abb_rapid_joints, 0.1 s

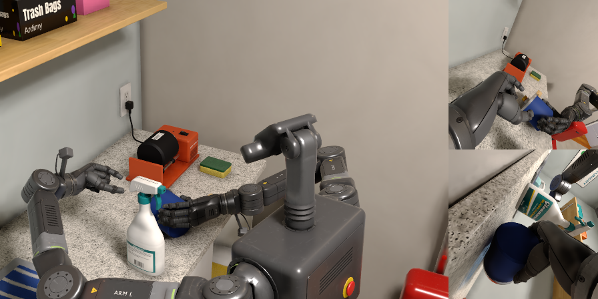R joints 77 61 -89 137 -9 -28 0, 462 -73 953, 97 19 -17, -19 98 0, 95, tips 3 -12 121, 15 102 123, 3 95 125, -12 93 122, -28 90 109. L joints 86 30 -62 65 134 -68 11, 558 35 1054, -58 -71 -41, -77 64 -1, 33, tips 15 -14 124, 15 -79 125, 7 -44 74, -10 -40 66, -21 -39 60. Torso joints 213. Base. Camera -387 833 1831, 53 -70 -48, -78 -62 5
T_ROB_R: MoveAbsJ [77.5,61.1,-89.4,137.2,-9.3,-28.5,0.2], vmax, fine, tool0;
T_ROB_R: g_MoveTo 95.3;
T_ROB_R: Set_thumb [3.2,-11.7,121.2];
T_ROB_R: Set_index [15.3,102.4,122.6];
T_ROB_R: Set_middle [3.0,94.7,125.3];
T_ROB_R: Set_ring [-12.0,92.7,121.7];
T_ROB_R: Set_little [-27.7,90.4,108.7];
T_ROB_L: MoveAbsJ [86.2,30.3,-62.2,65.1,133.5,-68.4,11.1], vmax, fine, tool0;
T_ROB_L: g_MoveTo 32.6;
T_ROB_L: Set_thumb [14.7,-14.1,124.3];
T_ROB_L: Set_index [15.0,-79.4,125.1];
T_ROB_L: Set_middle [6.5,-43.9,74.3];
T_ROB_L: Set_ring [-9.7,-40.1,66.1];
T_ROB_L: Set_little [-21.5,-39.3,59.5];
Set_torso [213.1];
Set_base [0.0,0.0,0.0];

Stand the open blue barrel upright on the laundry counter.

T_ROB_R: MoveAbsJ [74.2,60.7,-88.9,135.8,-13.3,-28.2,1.0], vmax, fine, tool0;
T_ROB_R: g_MoveTo 81.1;
T_ROB_R: Set_thumb [14.8,-4.5,125.0];
T_ROB_R: Set_index [21.2,91.0,125.6];
T_ROB_R: Set_middle [3.9,93.9,125.5];
T_ROB_R: Set_ring [-12.1,93.0,121.7];
T_ROB_R: Set_little [-27.5,90.8,108.9];
T_ROB_L: MoveAbsJ [86.4,30.2,-62.2,64.8,133.5,-68.5,11.1], vmax, fine, tool0;
T_ROB_L: Set_thumb [14.8,-13.9,124.3];
T_ROB_L: Set_index [14.4,-79.2,124.9];
T_ROB_L: Set_middle [6.5,-43.9,74.2];
T_ROB_L: Set_ring [-9.8,-40.4,66.1];
T_ROB_L: Set_little [-21.1,-39.5,59.7];
Set_torso [212.0];
Set_base [0.1,0.1,0.0];
